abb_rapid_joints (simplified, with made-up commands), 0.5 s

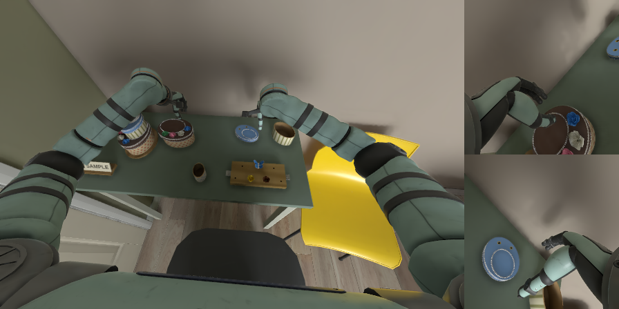R joints 64 31 -52 89 58 -95 89, 597 -71 118, 5 -1 -100, 100 2 5, 81, tips 13 -11 103, 18 89 104, 3 89 105. L joints 49 50 -31 98 70 -92 64, 584 241 145, 0 0 -100, -100 8 0, 32, tips 13 -17 105, 20 -61 105, 5 -62 105. Torso joints 256. Base. Head 4 51. Camera 127 6 569, 54 4 -84, 7 -100 -1
T_ROB_R: MoveAbsJ [64.5,31.3,-52.3,88.6,58.1,-95.0,88.9], v10, fine, tool0;
T_ROB_R: g_MoveTo 80.6;
T_ROB_R: Set_thumb [12.6,-10.6,103.1];
T_ROB_R: Set_index [17.6,89.2,104.2];
T_ROB_R: Set_middle [3.4,89.5,105.2];
T_ROB_L: MoveAbsJ [49.1,49.8,-30.8,98.1,70.4,-91.7,64.0], v10, fine, tool0;
T_ROB_L: g_MoveTo 32.1;
T_ROB_L: Set_thumb [12.7,-16.7,104.7];
T_ROB_L: Set_index [20.2,-61.1,105.1];
T_ROB_L: Set_middle [5.1,-61.7,105.1];
Set_torso [255.9];
Set_base [0.0,0.0,0.0];
Set_head [4.0,50.5];

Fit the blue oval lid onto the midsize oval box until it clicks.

T_ROB_R: MoveAbsJ [64.4,17.8,-54.4,75.1,47.0,-104.1,110.9], v150, fine, tool0;
T_ROB_R: Set_thumb [12.4,-10.4,103.5];
T_ROB_R: Set_index [17.5,88.7,104.1];
T_ROB_R: Set_middle [3.5,90.1,105.1];
T_ROB_L: MoveAbsJ [50.8,53.1,-27.5,94.8,84.6,-86.5,38.1], v80, fine, tool0;
T_ROB_L: Set_thumb [13.1,-16.8,104.6];
T_ROB_L: Set_index [20.1,-61.4,105.0];
T_ROB_L: Set_middle [5.0,-61.7,105.1];
